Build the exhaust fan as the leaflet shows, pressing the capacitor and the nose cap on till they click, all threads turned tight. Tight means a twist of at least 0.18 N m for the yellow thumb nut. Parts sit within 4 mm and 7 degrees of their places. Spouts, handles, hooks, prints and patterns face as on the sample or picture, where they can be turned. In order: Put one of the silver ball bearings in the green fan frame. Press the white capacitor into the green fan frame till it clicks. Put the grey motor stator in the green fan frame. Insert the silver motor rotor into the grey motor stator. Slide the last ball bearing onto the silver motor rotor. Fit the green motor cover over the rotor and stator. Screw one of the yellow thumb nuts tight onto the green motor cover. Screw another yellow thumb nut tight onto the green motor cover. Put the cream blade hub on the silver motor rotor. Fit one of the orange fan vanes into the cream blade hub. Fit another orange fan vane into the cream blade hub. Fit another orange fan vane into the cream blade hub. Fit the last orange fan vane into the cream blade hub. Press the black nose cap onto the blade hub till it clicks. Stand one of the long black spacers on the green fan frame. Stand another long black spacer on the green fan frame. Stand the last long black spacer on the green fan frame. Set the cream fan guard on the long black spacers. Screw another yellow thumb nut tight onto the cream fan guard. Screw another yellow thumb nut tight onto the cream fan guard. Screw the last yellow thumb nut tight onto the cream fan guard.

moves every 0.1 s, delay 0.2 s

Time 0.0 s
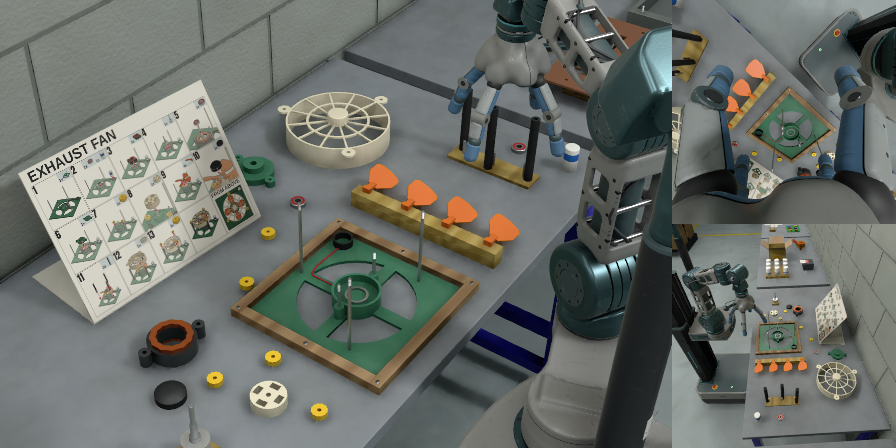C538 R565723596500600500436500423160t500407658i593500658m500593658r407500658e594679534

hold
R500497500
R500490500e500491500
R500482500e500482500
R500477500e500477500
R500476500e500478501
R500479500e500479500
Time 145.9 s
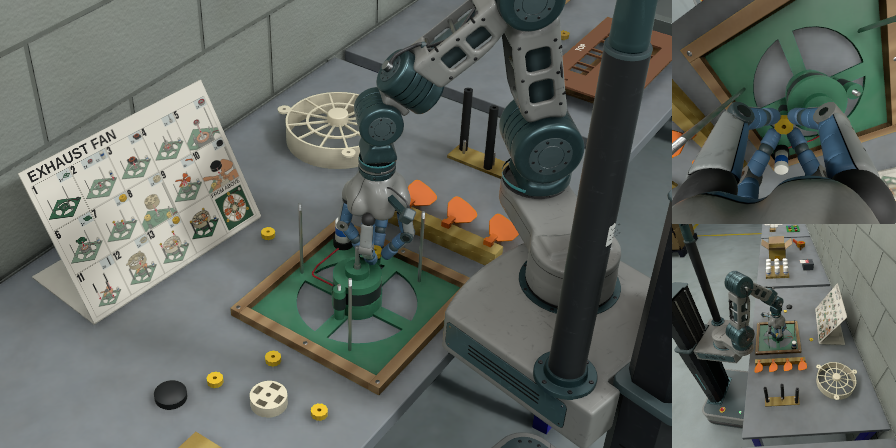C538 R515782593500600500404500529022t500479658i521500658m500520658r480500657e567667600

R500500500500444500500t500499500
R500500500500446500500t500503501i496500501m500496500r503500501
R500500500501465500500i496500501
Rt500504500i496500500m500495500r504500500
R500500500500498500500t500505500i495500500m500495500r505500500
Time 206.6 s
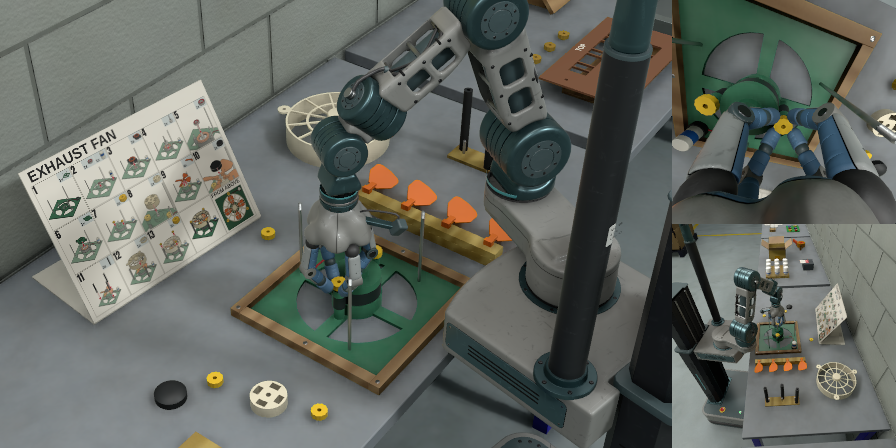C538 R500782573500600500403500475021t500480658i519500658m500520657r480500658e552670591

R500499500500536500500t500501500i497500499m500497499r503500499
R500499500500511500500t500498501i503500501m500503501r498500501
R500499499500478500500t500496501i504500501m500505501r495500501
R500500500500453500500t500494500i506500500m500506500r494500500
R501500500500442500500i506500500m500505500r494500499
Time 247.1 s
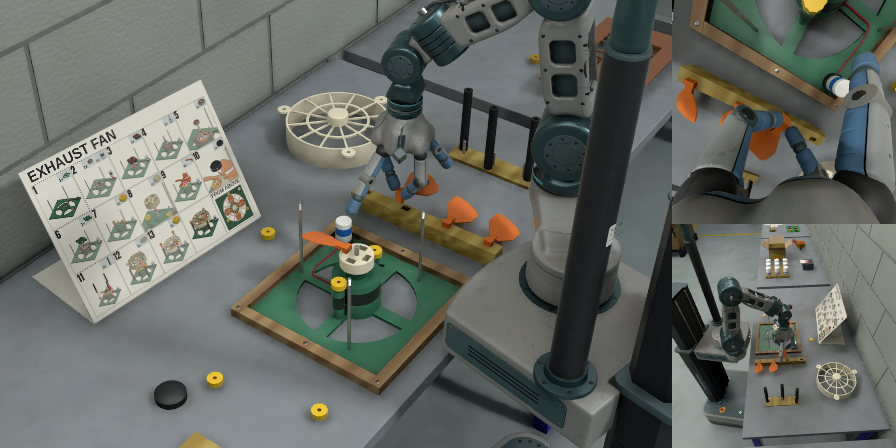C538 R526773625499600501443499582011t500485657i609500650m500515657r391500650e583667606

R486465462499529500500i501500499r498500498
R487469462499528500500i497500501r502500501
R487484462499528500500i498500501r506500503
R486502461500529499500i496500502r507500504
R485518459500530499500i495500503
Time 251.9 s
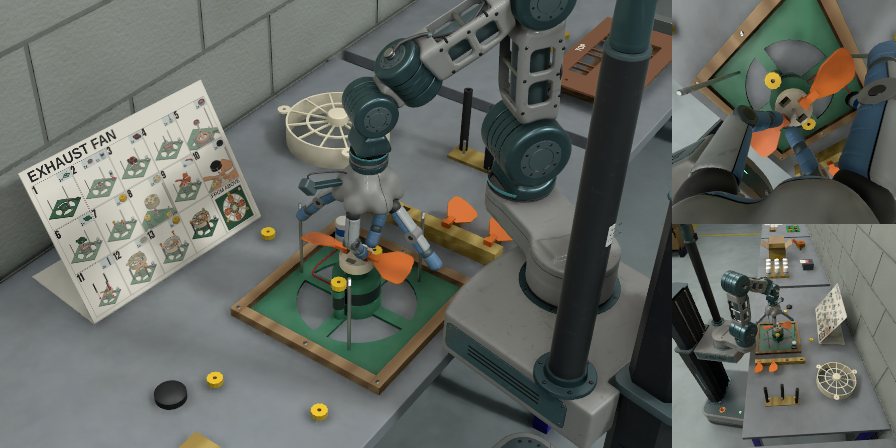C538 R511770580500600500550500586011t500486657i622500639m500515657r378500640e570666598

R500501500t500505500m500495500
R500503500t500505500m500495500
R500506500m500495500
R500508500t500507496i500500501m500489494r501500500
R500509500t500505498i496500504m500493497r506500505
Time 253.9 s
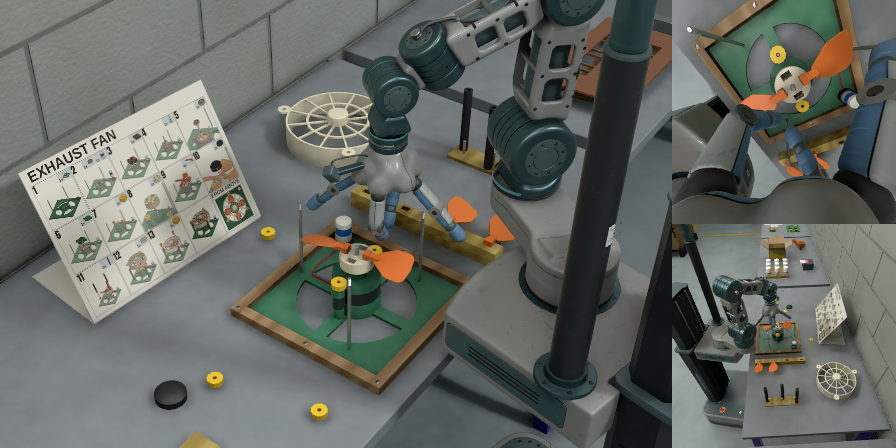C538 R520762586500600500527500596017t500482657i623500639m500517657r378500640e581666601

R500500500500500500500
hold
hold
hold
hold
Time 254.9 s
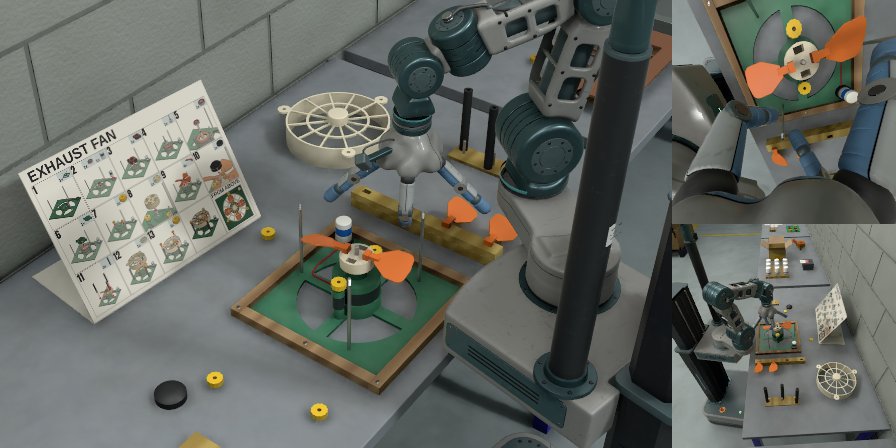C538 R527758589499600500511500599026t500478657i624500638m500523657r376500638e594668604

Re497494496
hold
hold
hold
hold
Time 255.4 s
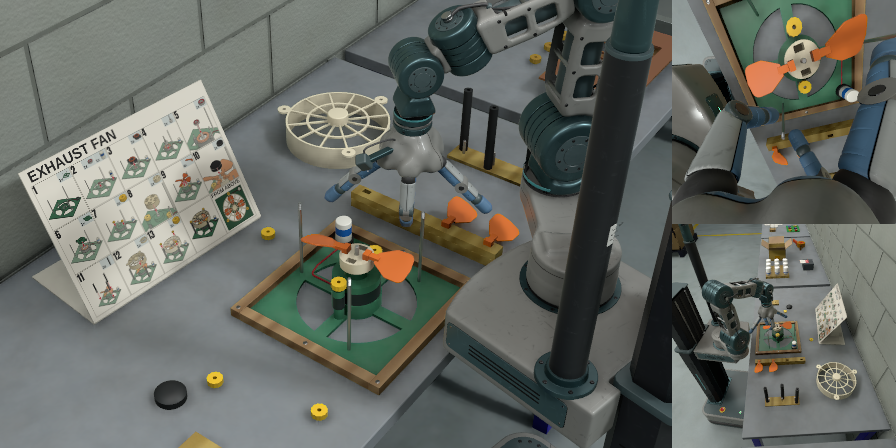C538 R527758589499600500511500599026t500478657i624500638m500523657r376500638e593666603

hold
R500490500500500499500
R499481502
R499484514500496499500
R499493528500491500500
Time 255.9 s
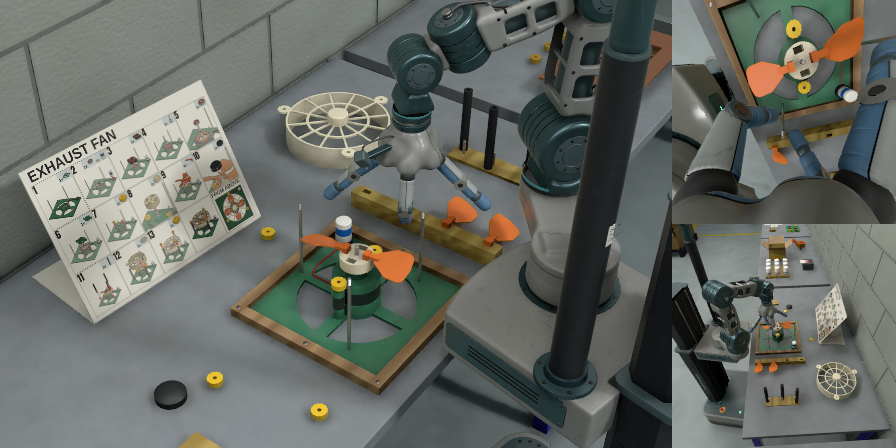C538 R527756589500600500511500599026t500478657i624500638m500523657r376500638e593666604

R499501541500487500500
R501505548500484500500
R506508547500482500500
R510508541500481500500
R514508533501481500500
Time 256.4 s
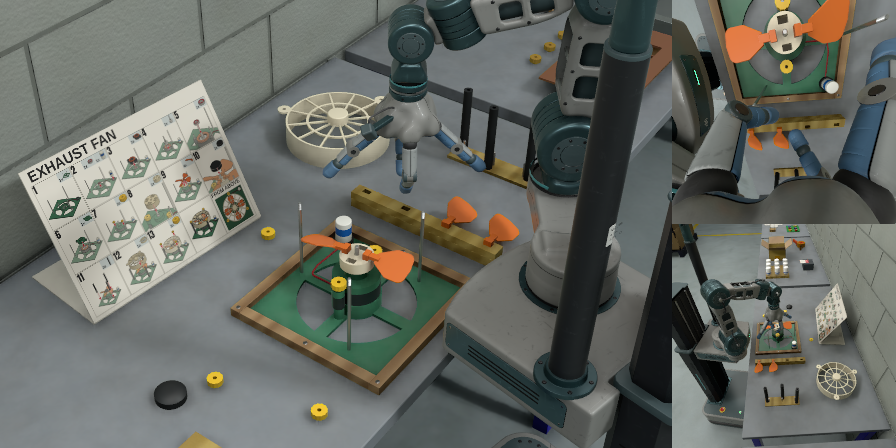C538 R527754607500600499490501599026t500478657i624500638m500523657r376500638e595666602

R517507526501481500500
R522508518501481500500
R526508511501481500500
R531507503501481500500
R534507496500481500500
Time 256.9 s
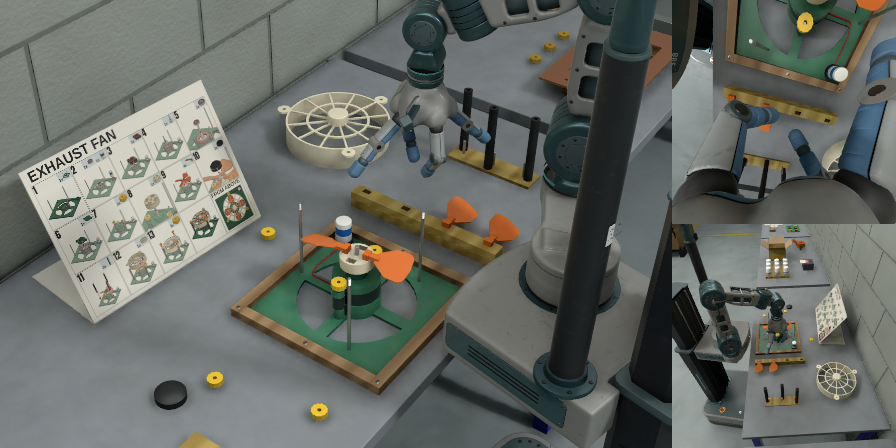C538 R536758622500600500456500590026t500478657i624500638m500523657r376500638e599666601

R538507489500481500500
R540509484500482499500
R533518483500486499500
R525529486500490500500e508496494
R519540488500493500500e492493496
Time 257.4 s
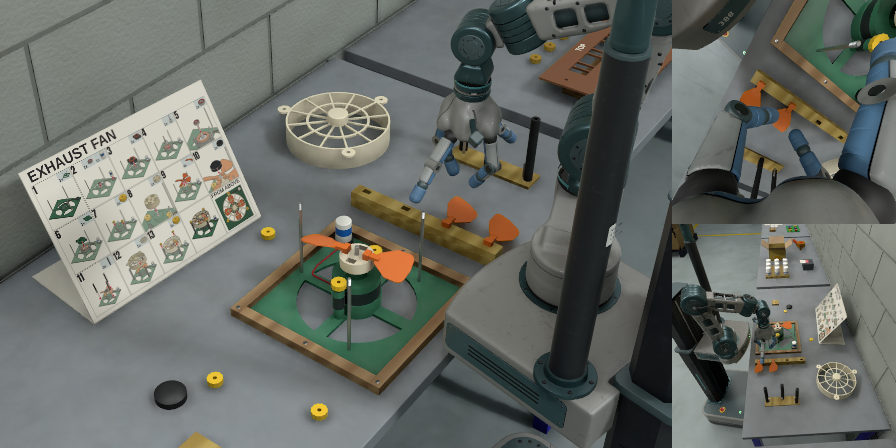C538 R557764617500600500427500568026t500478657i624500638m500523657r376500638e618668595

R518546487499494500500e482497497
R513542490499495500500e480501499
R510533493500496500500e483503499
R507517495
R502505498
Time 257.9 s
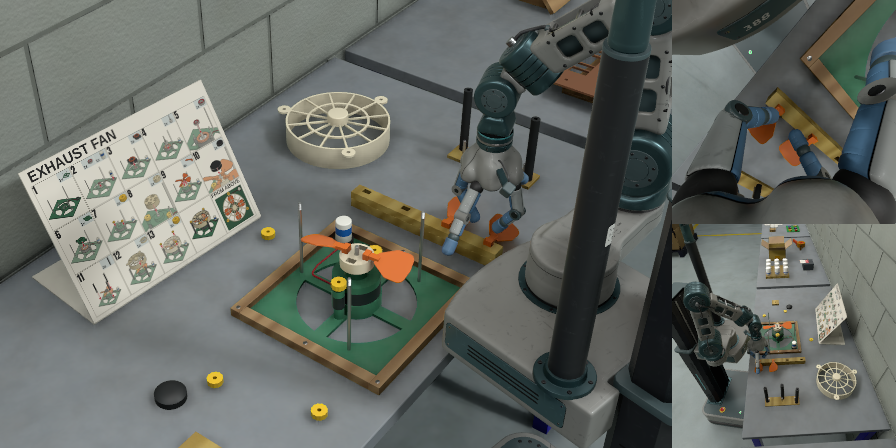C538 R565784612500600500420500560026t500478657i624500638m500523657r376500638e612666594

hold
hold
R500500500
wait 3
R501505501
R501511501
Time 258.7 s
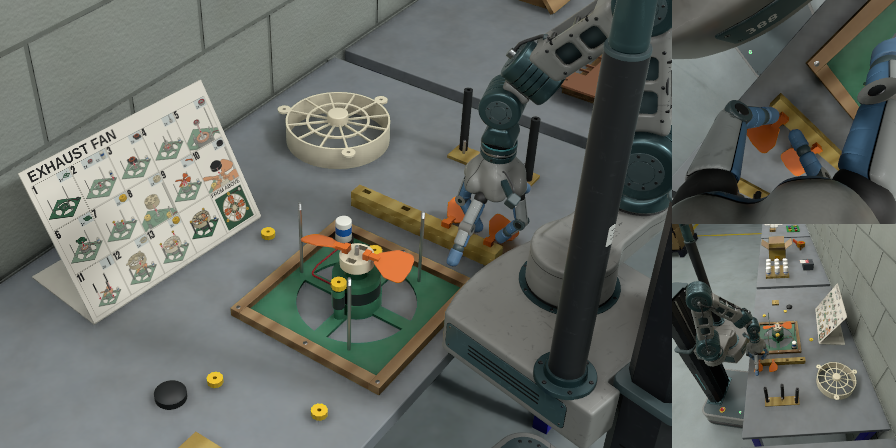C538 R566787611500600500419500559026t500478657i624500638m500523657r376500638e610667594

R500512501e489504501
R500509500e492504499
hold
R500501500
hold
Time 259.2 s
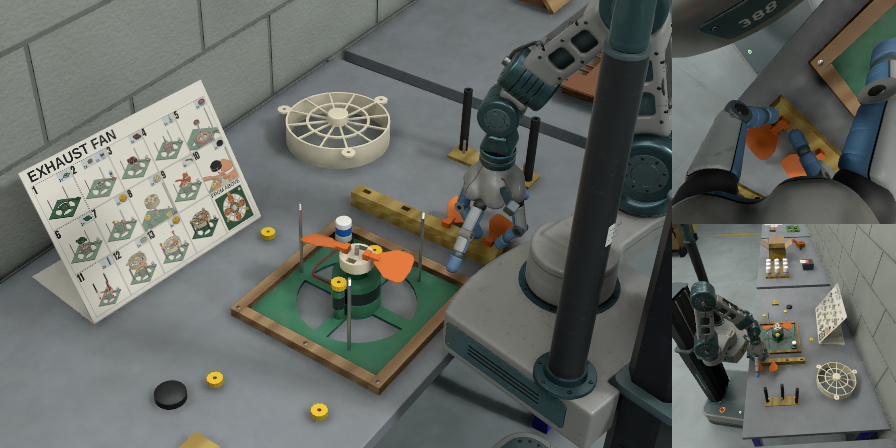C538 R566791611500600500419500559026t500478657i624500638m500523657r376500638e606668595

R500500500
Rt500502499i500500501m500497499
R500501500t500504500i501500500m500496500
R500501500
R500501500t500503501m500497501e499502497
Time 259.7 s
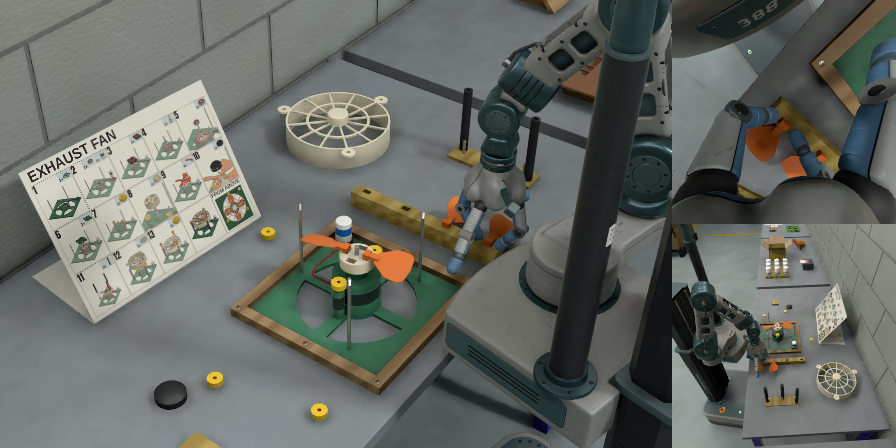C538 R566791611500600500419500559024t500479657i624500638m500522657r376500638e605668595

Rt500504500m500496500e499503497
R500502500t500504500m500496500
Rt500505500m500495500
Rt500502500
Rt500502499i499500501m500497498
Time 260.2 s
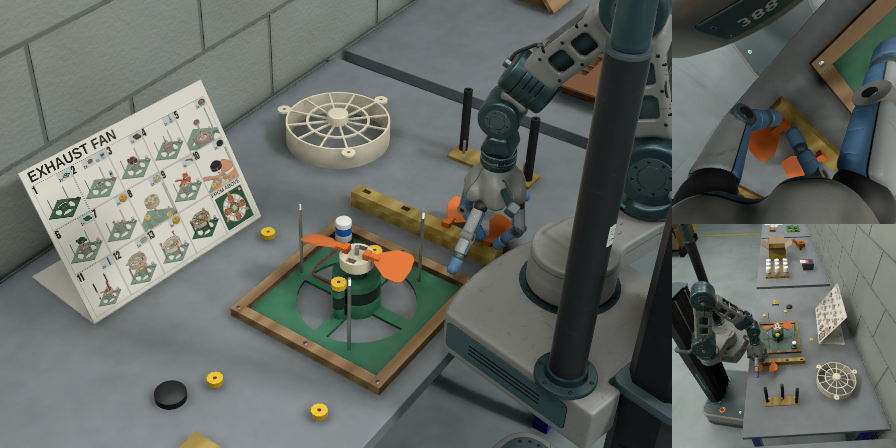C538 R566791611500600500420500559014t500484657i624500638m500517657r376500638e606668594

R500502500t500505497i497500503m500492495r503500503
R500497500t500506496i493500506m500490494r507500506
R500490500i493500506r507500506
R498483499t500506497i493500506r507500506
R494480497i493500505m500491496r507500505
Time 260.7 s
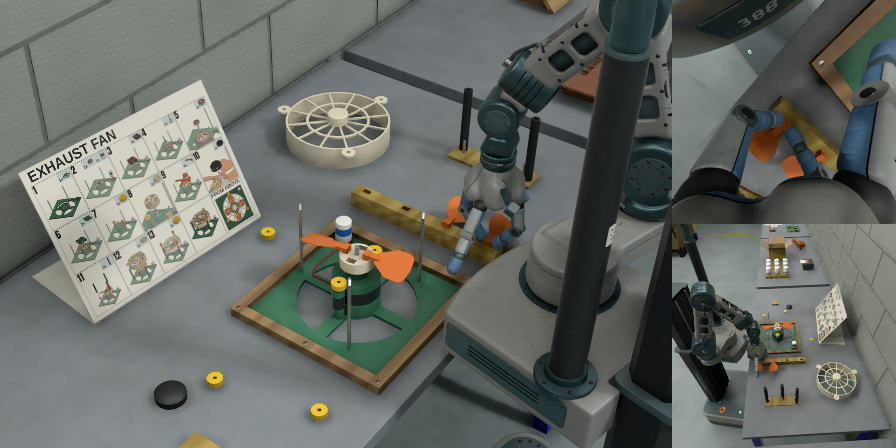C538 R566791611500600500420500559011t500485657i622500640m500515657r379500641e606668594

R484474493i493500505r507500505
R474468489499499499500i493500505r507500505
R469463487499498499500i493500505r507500505
R467462487500498500500i493500504m500490495r507500504
R467462486500498500500i497500502r503500501e496499511
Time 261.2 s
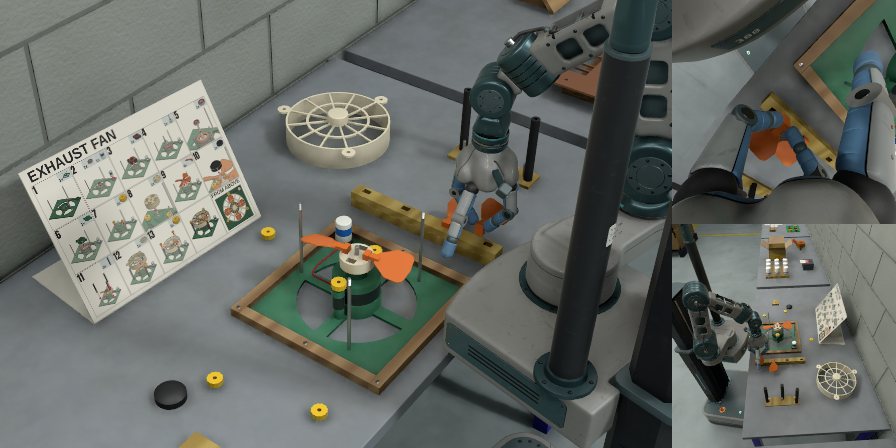C538 R560778608500600500419500559011t500485656i611500649m500515657r389500649e612667591

R467463486e491499513
R466464487500499500500i497500501r503500502
R467466486500498500500i499500501r507500503
R465477484
R461491484500498500500i498500501r503500501
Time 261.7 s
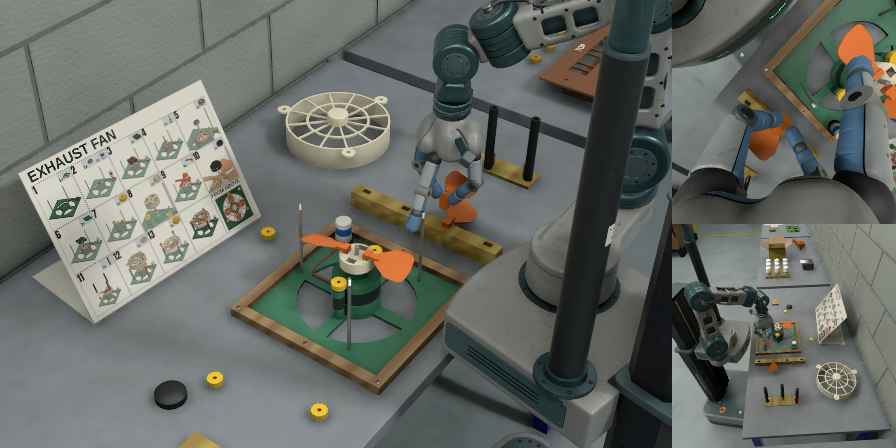C538 R541756600500600500417500556011t500485656i604500653m500515657r396500653e607666596

R458504483500498500500i502500499r503500501
R458512482500498500500
R461522484500498500500i501500499
R466528486500498501500i502500498
R474528489499498501500
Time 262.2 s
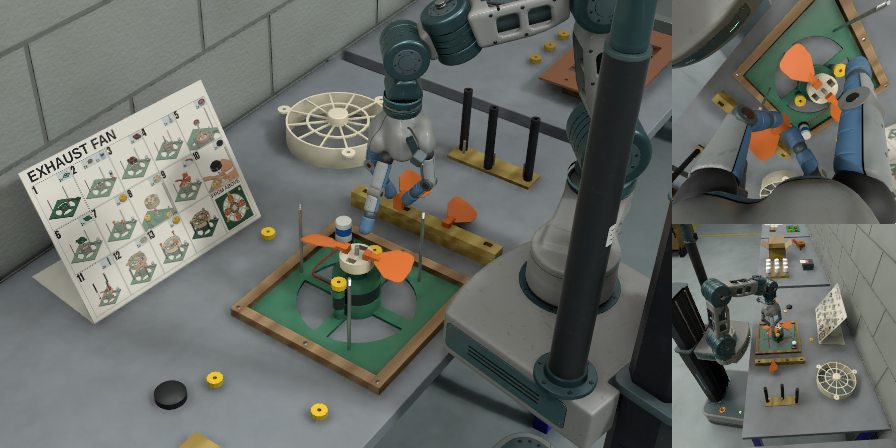C538 R522755592501600500415501553011t500485656i606500652m500515657r402500655e590668598

R482523492i498500501
R490513496i494500503
hold
hold
Ri495500502
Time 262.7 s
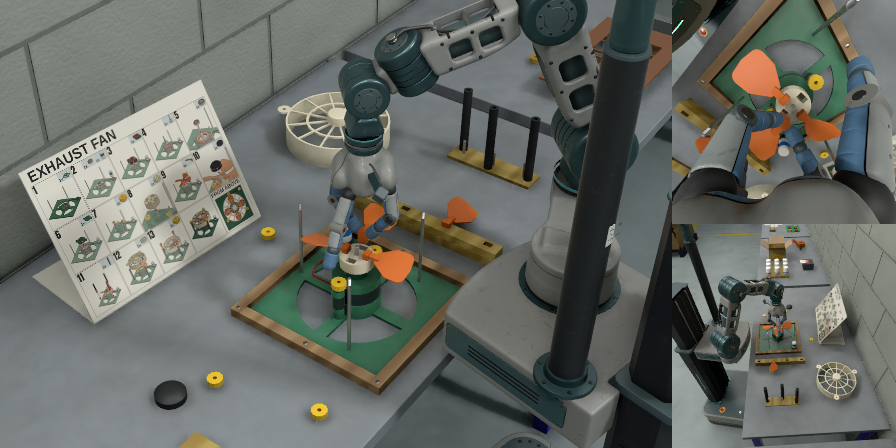C538 R509767587501600500414501551011t500485656i603500653m500515657r403500655e574672597

hold
R500500500
hold
hold
R500504500501499500500
R500508501
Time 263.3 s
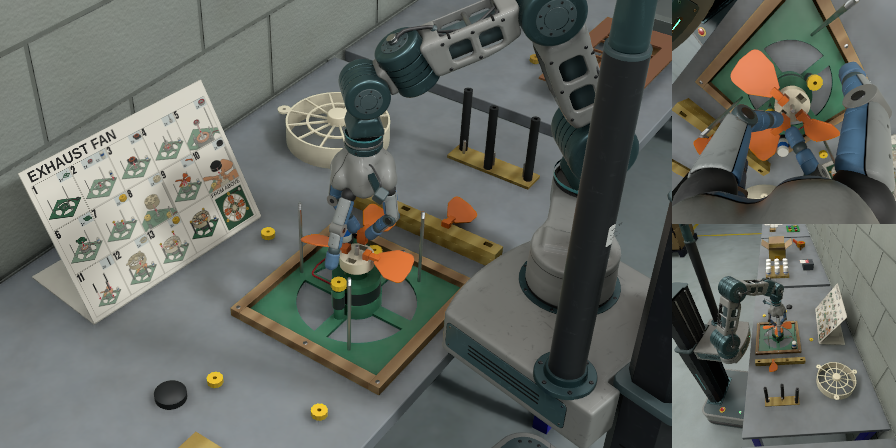C538 R510767587500600499414501551011t500485656i598500655m500515657r403500655e574672597

R500509501
R500508500
R501505500
hold
R500500500
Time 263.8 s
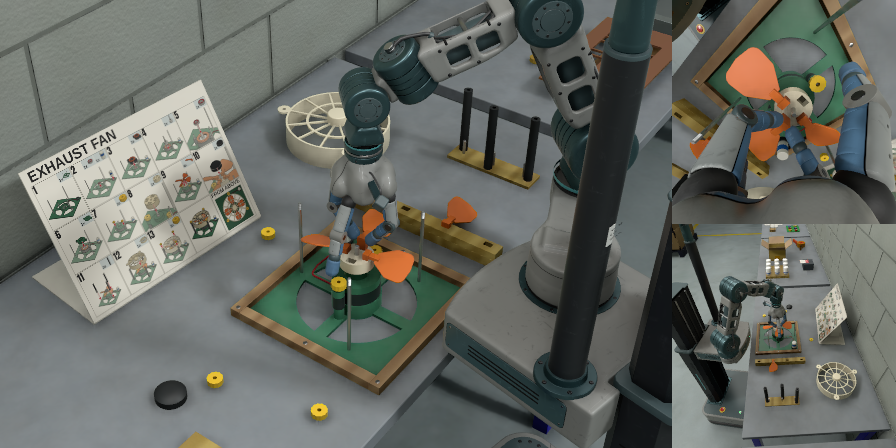C538 R510770587500600500414500550011t500485656i598500655m500515657r403500655e573672597

hold
R500501500
R500503500
R500506499
R500508499
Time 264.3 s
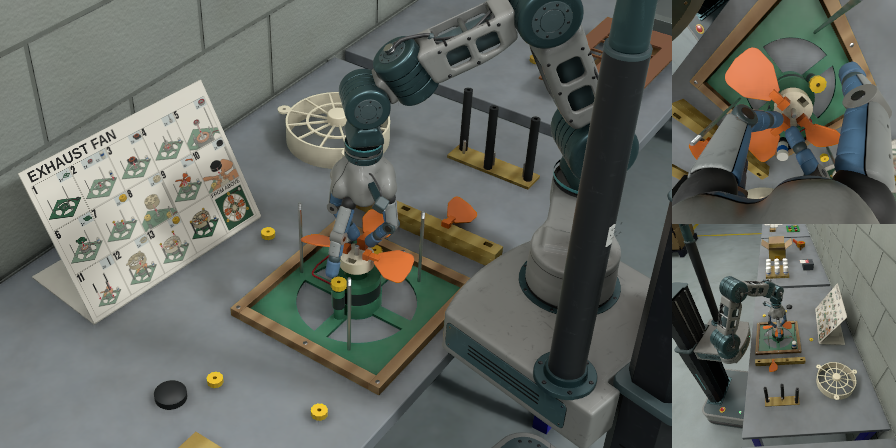C538 R510771587500600500414500550011t500485656i598500655m500515657r403500655e573672597

R500508499
hold
hold
hold
hold
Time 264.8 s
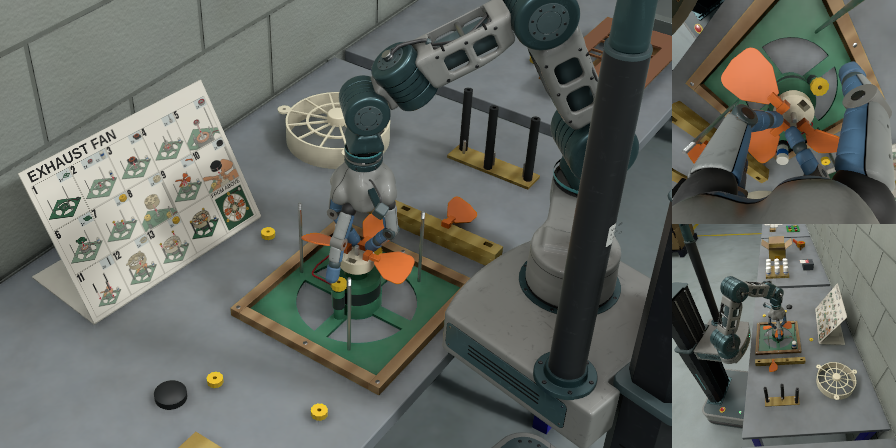C538 R510773587500600500414500551011t500485656i598500655m500515657r403500655e572673596

hold
R500500500500504500500
R501499499500508500500
R501499499500510500500
R501499499500509500500t500504498m500492496e503502498
Rt500501500m500497499
Rt500499500m500501500
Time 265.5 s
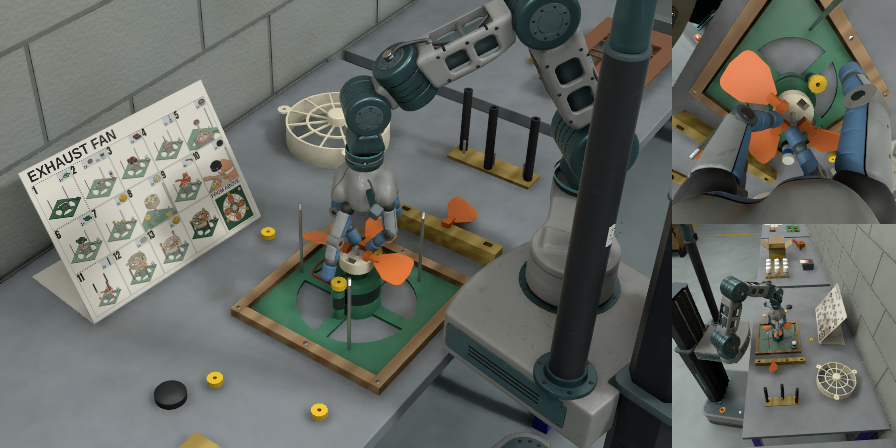C538 R510773587500600500420500560011t500485657i598500655m500515657r403500655e572673596

Rt500497500m500503500
Rt500497500m500504500
hold
Rt500498500i503500498r497500498
R500499500
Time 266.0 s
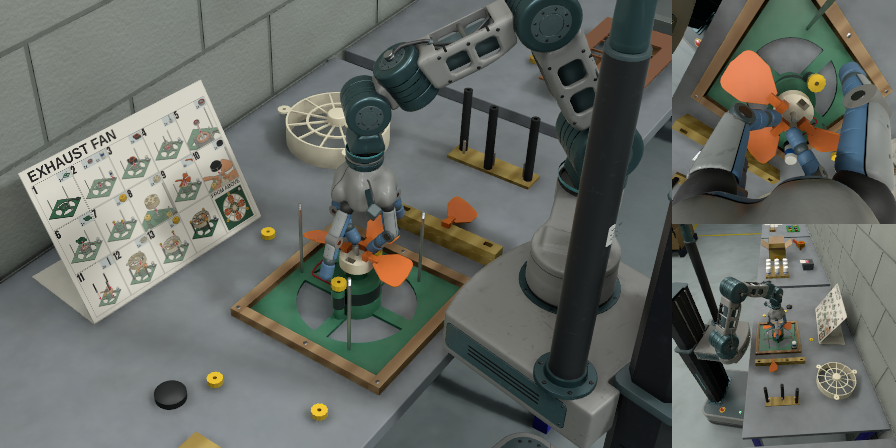C538 R510773587500600500421500562017t500482657i598500655m500518657r403500655e573673596

R502490501r497500499
R505481504t500499500m500501500
R515477515t500498500i508500496m500502500r491500496
R526477526i516500491r487500492
R533476532i515500491r485500491
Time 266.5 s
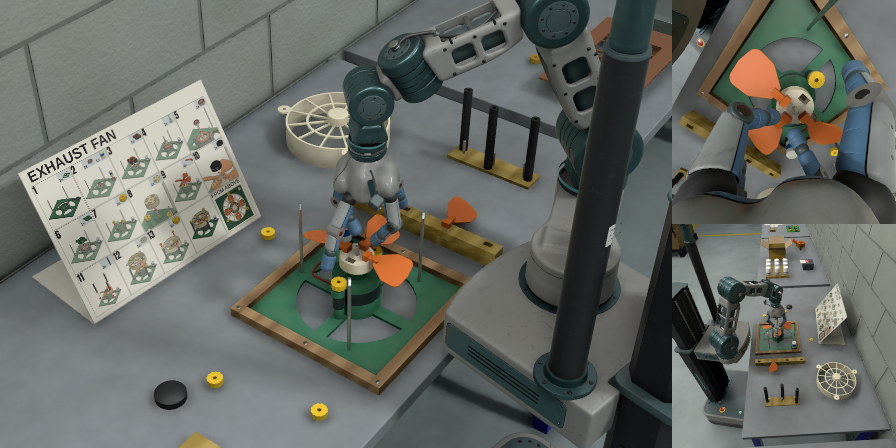C538 R513767589500600500421500562021t500480657i602500653m500520657r398500653e578671597

R535477534500499500500i512500492r486500490
R534489534t500499500i510500492m500501500r489500492
R535502535500499499500i508500494r492500493
R536509536t500499501
R536513535
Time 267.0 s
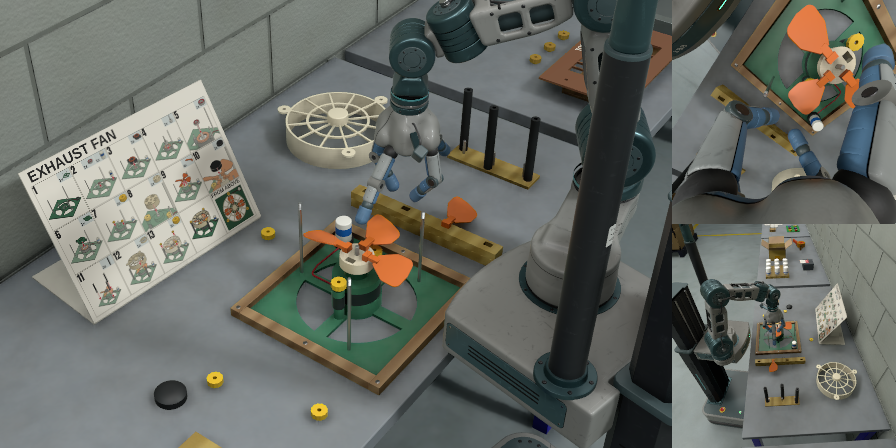C538 R531759607500600500420500561025t500478657i621500641m500522657r379500641e597667599

R530519528500499500500i501500499
R521527521
R515539516
R513547513e483508506
R511544510
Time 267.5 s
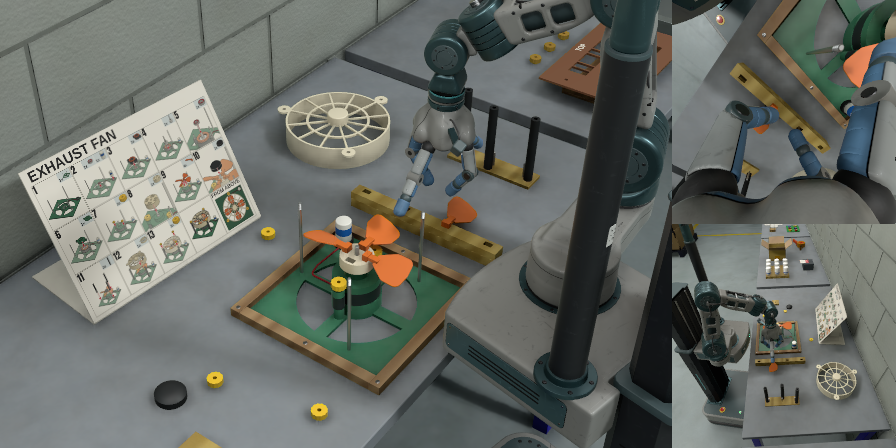C538 R544769620500600499420500560026t500477658i624500638m500522657r376500638e603667599

R508534506501500500500
R503519504
hold
R500500500
hold
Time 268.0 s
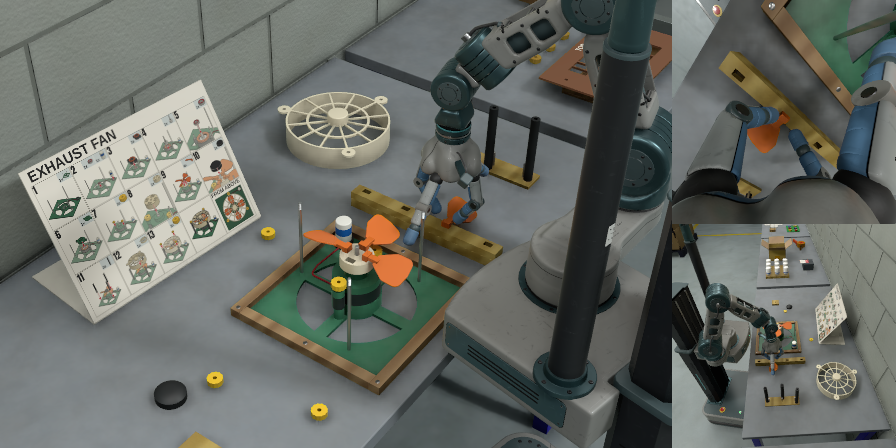C538 R548787624500600500420500559026t500477658i624500638m500522657r376500638e595671603

hold
R500505500
R501510500
R501512500
R500509500
